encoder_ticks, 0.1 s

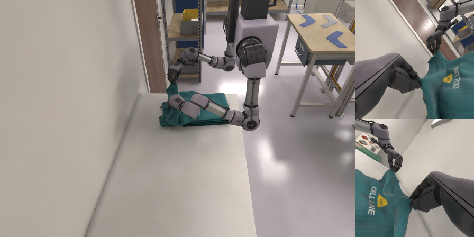R joints -7 14 128 68 -66 -44, 436 -123 985, 30 51 -81, 43 68 59, 0, tips 13 40 125, 21 52 126, 5 54 127, -11 47 122, -28 48 110. L joints -7 13 129 67 -67 -44, 434 121 985, 31 -50 -81, -43 69 -59, 0, tips 14 -40 125, 21 -55 127, 5 -54 127, -11 -47 122, -28 -48 109. Torso joints 504. Base. Camera 389 1218 1868, 2 -74 -67, -100 3 -6
1973,2211,3505,2820,1295,1544,0,13,40,125,21,52,126,5,54,127,-11,47,122,-28,48,110,1970,2199,3512,2806,1287,1543,0,14,-40,125,21,-55,127,5,-54,127,-11,-47,122,-28,-48,109,504,0,0,2048

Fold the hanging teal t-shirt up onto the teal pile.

1967,2206,3508,2813,1298,1543,0,22,85,96,19,24,111,5,38,118,-11,47,122,-29,48,110,1968,2201,3513,2807,1289,1543,0,22,-86,96,19,-27,112,5,-37,117,-11,-47,122,-29,-48,109,504,-30,0,2049
